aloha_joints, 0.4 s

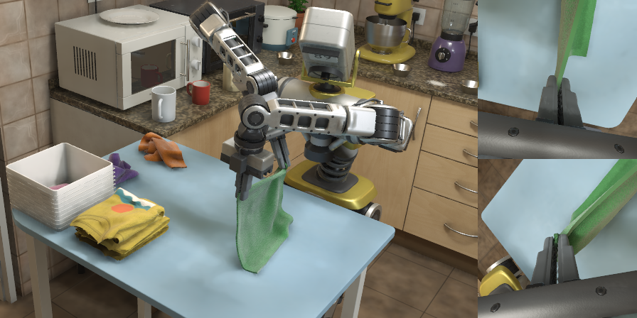R joints 143 16 -117 109 -32 47 5, 329 60 200, -1 42 -91, 87 -44 -21, 4. L joints 117 16 -105 63 -60 92 -132, 526 76 200, 0 -8 -100, -4 100 -8, 3. Torso joints 393. Base. Camera 1507 774 906, -72 -52 -46, -61 79 6
[2.039, 0.271, -1.836, 1.102, -1.056, 1.611, -2.311, 0.02, 2.490, 0.275, -2.049, 1.910, -0.554, 0.824, 0.090, 0.04, 0.393, 0.000, 0.000, 0.000]

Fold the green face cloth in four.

[1.964, 0.217, -1.811, 1.105, -1.062, 1.490, -2.260, 0.00, 2.470, 0.360, -2.104, 2.001, -0.656, 0.866, -0.032, 0.00, 0.393, 0.000, 0.000, 0.000]
